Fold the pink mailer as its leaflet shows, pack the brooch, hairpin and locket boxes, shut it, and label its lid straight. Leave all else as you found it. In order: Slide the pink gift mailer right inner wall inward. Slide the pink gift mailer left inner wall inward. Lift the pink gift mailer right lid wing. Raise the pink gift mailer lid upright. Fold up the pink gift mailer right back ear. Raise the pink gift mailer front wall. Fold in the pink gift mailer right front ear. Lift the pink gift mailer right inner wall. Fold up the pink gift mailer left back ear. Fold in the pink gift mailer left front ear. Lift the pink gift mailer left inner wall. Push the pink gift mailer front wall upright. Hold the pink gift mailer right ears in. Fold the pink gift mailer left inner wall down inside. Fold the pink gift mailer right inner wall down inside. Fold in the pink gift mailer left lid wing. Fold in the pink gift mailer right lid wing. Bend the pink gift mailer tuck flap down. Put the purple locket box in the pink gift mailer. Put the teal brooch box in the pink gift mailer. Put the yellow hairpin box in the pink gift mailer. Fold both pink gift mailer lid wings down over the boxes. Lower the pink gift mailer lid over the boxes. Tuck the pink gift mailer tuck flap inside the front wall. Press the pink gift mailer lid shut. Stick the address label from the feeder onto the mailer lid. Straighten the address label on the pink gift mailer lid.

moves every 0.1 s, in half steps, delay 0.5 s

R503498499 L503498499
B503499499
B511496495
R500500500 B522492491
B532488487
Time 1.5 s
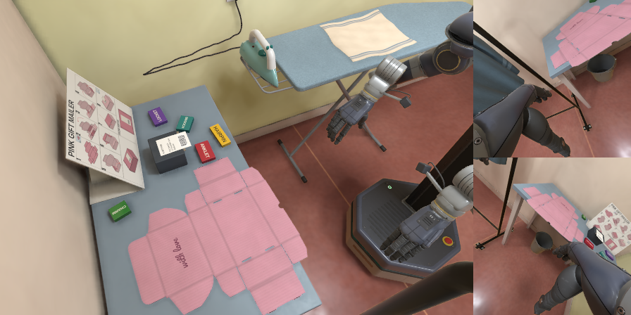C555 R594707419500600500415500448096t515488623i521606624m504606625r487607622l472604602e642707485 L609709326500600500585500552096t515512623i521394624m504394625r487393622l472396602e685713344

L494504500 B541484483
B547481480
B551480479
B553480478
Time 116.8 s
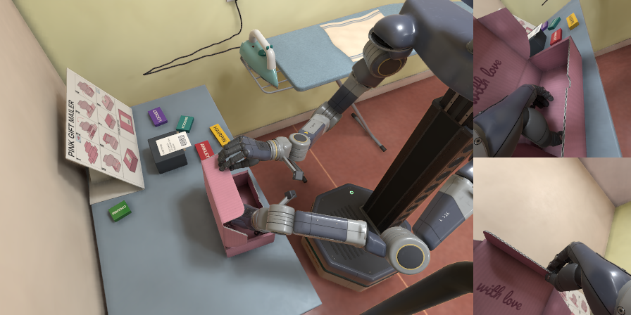C555 R489679370413540473462408488000t515541624i520553626m504553624r488553621l473549609e581717448 L504734349498600496577500436065t515490625i521407625m504413625r488410622l473409608e597687310

Rt500491499i499511499m500509500r500509500l499516501
Ri500508500m500506501l500516500
Rt500495500i501505500m500504501l501514499
Ri501501500l501506500
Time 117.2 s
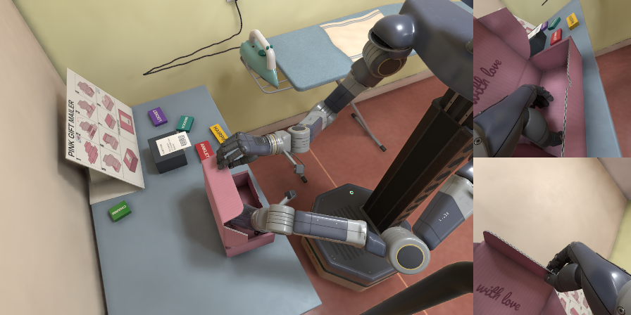C555 R488677370416547473456412486002t515538625i521554626m504555624r488554621l473550609e577715448 L504734349498600496577500436065t515491625i521407625m504413625r488410622l473409608e597688310

Rl500501500
hold
hold
hold
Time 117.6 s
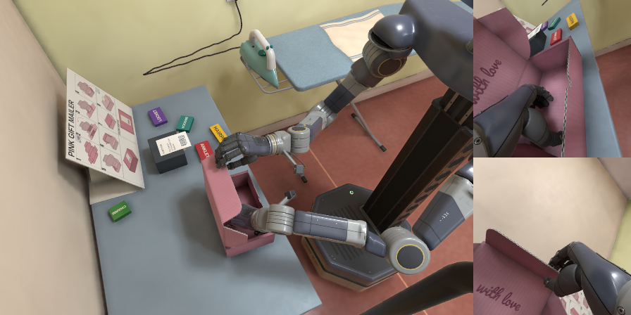C555 R488678369416547473456412486019t515530624i520564626m504564625r488564622l472565609e577715447 L504734349498600496577500436065t515491625i521407625m504413625r488410622l473409608e597687310

R504498501
R519488506501500498500
R537474509501500496500
R544468512502500494500
R542470513
R525482508501500498500
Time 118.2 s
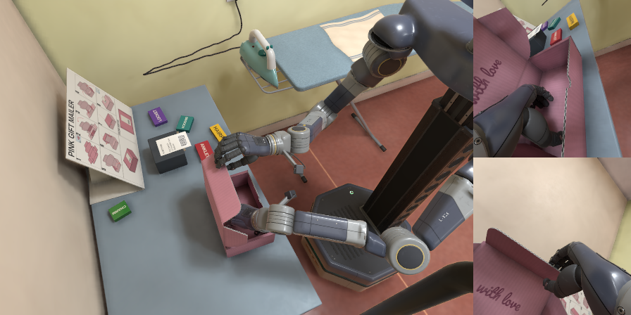C555 R488677369416547473456412486020t515529625i521565626m504564625r488564622l472567609e577715447 L504734349498600496577500436065t515491625i521407625m504413625r488410622l473409608e597687310

hold
hold
hold
R498504514501500484500t500498500i500502500m500503500r500503500l500502500 L514480496i500504500
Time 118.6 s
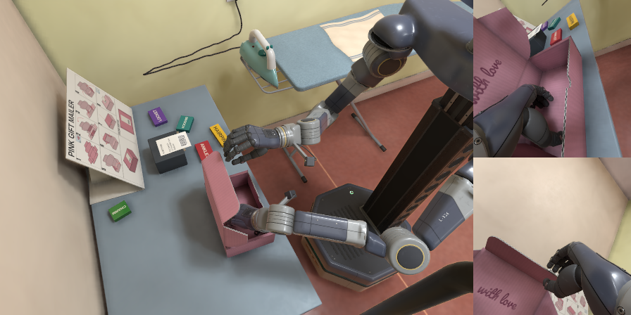C555 R496672372417549473453413485020t515529625i521565626m504564625r488564622l472567609e578716448 L504734349498600496577500436065t515491625i521407625m504413625r488410622l473409608e597688310

R497510530504498468500 L520440496499498497500t500505500i500503500m500497500r500499500l500499500
R499510537505496464500t500498500 L516422501501488503500t500504500i500499500m500498500r500498500l500498499e509482471
R501508538504496466500 L521438500501474504500t500504500i500497500m500497500r500498500
R501510538504496466500 L525452500503468505500r500498500
R497512535503496463500e459470517 L525458500503466505500
